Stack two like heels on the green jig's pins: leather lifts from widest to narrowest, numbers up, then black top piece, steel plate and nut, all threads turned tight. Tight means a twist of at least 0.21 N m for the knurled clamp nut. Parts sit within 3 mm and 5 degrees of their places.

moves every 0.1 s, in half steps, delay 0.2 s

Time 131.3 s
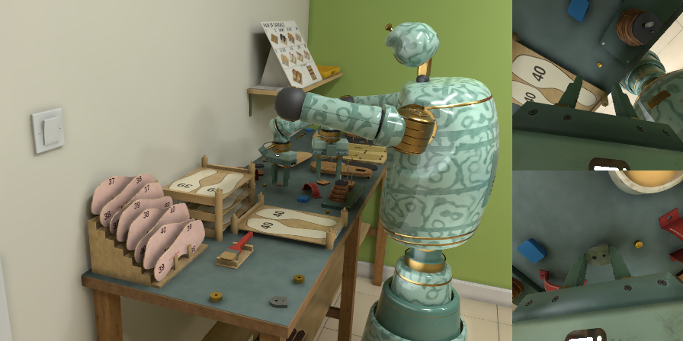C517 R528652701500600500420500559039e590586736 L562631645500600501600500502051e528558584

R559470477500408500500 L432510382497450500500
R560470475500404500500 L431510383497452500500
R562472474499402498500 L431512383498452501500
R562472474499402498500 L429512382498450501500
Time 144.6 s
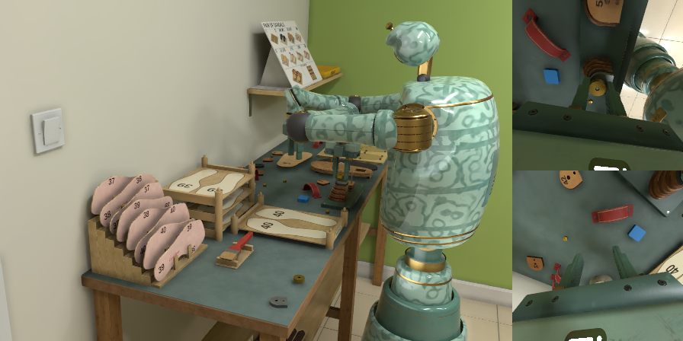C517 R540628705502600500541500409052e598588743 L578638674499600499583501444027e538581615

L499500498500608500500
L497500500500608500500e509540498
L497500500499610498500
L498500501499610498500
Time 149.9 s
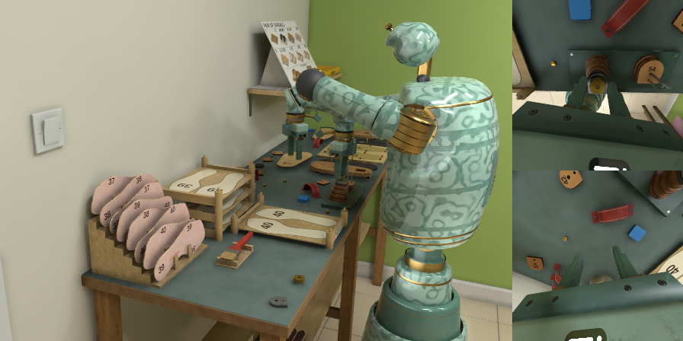C517 R540628705502600500541500409052e598589743 L578637674499600499556501583036e544550619

L500500500500502500464
Le496506498
hold
hold
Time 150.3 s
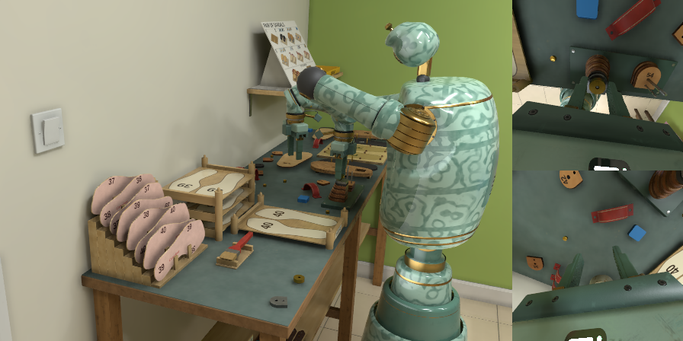C517 R540628704502600500541500409052e598589743 L578637674499600499546501589026e545549619

L502500499500506500500
L502500499500544500500
L502500499499584498500
L502500499499604498500
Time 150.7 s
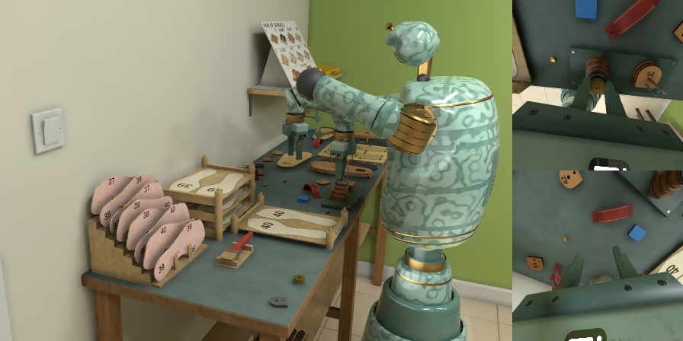C517 R540628705502600500541500409052e598588743 L578637674499600499550501586026e544550619

L502500499499608498500
L502500499499610498500
L502500499499610498500
L502500499500610500500e488546492
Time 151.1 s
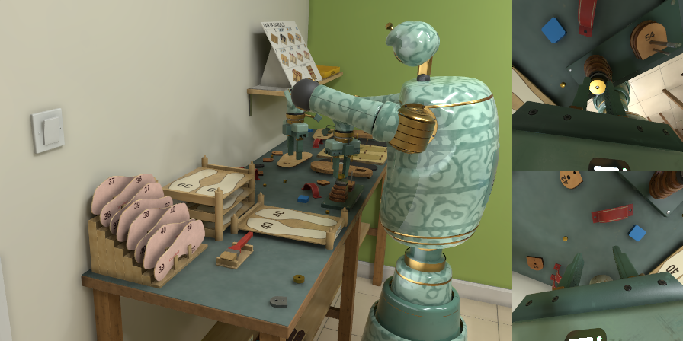C517 R540628705502600500541500409052e598588743 L578637674499600499595501530026e541557618

L500500500500610500500
L500500500499610498500
L499500498498610501500
L499500498498608501500e496544495
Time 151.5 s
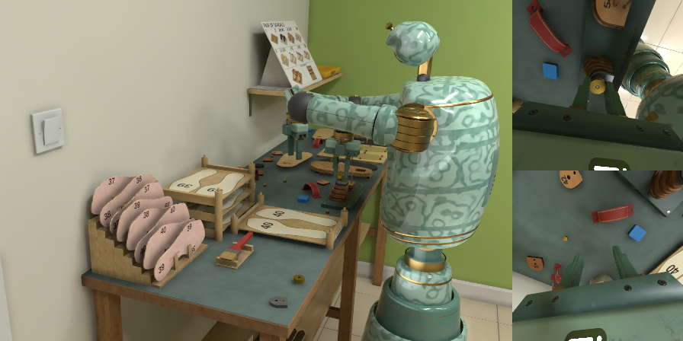C517 R540628705502600500541500409052e598588743 L578637674499600499589500454025e538566616

L499498498497608500500
L499498498499610498500
L498500501499610498500
L498498501497610500500e503542497
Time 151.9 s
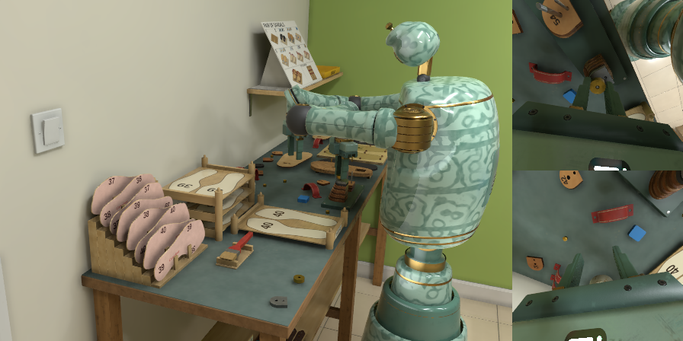C517 R540628705502600500541500409052e598589743 L578637674499600499530500405025e537575615

L498498501498610501500
L498498501498610501500
L498500501500610500500
L498500501500608500500e509540498
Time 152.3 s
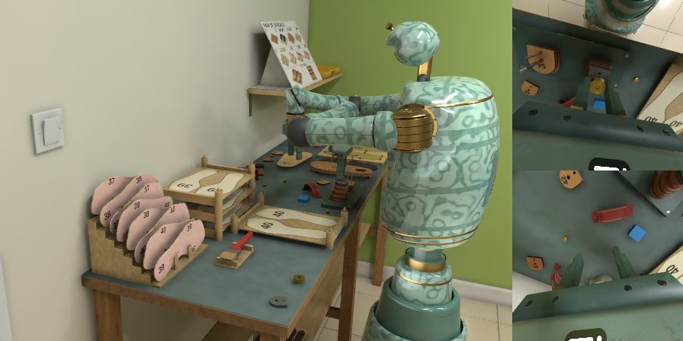C517 R540628704502600500541500409052e598589743 L578637674499600499453499412025e538584614

L498500501498608501500
L498500501497610500500
L498498501499610498500e514542501
L498500501500610500500
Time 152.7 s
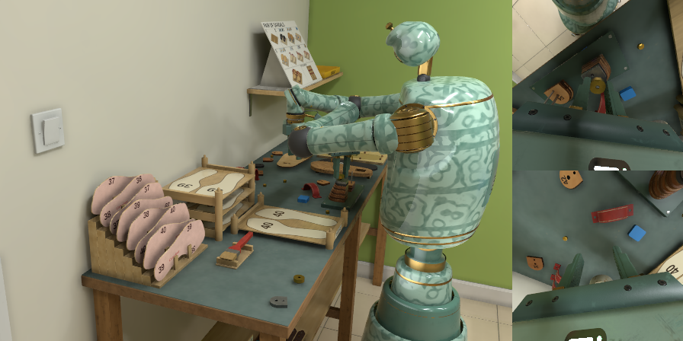C517 R540628704502600500541500409052e598588743 L578637674499600499405499470025e539591614

L500500503500610500500
L500500503499610498500
L501500502499602498500e510522499
L501500502499566498500
